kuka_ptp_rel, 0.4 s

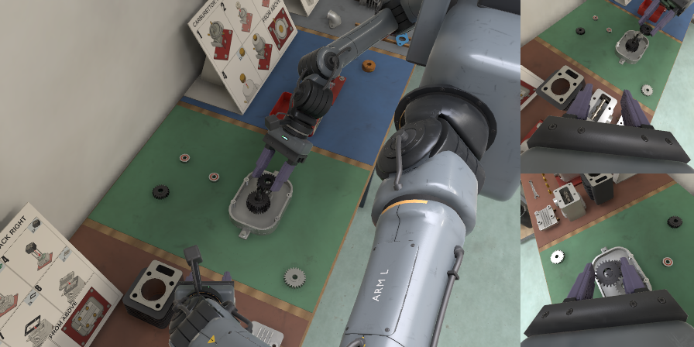R joints 32 38 -71 118 -38 -34 -126, 344 36 125, 21 64 -74, 95 -31 0, 47. L joints 41 99 -83 122 -19 18 -135, 327 338 182, 30 -64 -70, -90 -43 0, 52. Torso joints 539. Base. Camera 69 712 1068, 25 -57 -78, -91 -42 1

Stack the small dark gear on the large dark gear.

R: PTP_REL {A1 1.43, A2 -2.49, A3 0.12, A4 -4.26, A5 -0.78, A6 2.01, A7 -0.91}
R: GRIP(36.4)
L: PTP_REL {A1 0.03, A2 0.01, A3 0.05, A4 0.01, A5 -0.04, A6 0.00, A7 0.03}
